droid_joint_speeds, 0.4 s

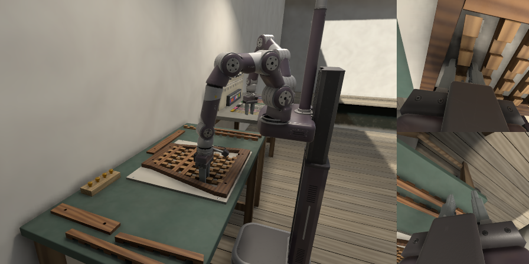R joints 45 24 24 115 0 17 -1, 285 -416 132, 0 0 -100, -70 -71 0, 34. L joints 40 29 51 89 0 11 -41, 309 399 26, 0 0 -100, 0 -100 0, 29. Torso joints 803. Base. Camera -21 1270 566, 36 -87 -33, -92 -39 1

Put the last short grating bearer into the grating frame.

[-0.47, 0.22, -0.05, -0.27, -0.02, 0.11, 0.07, 0.64, 0.10, -0.24, -0.18, 0.09, -0.01, 0.33, -0.10, 0.63, 0.000, 0.000, 0.000, 0.000]
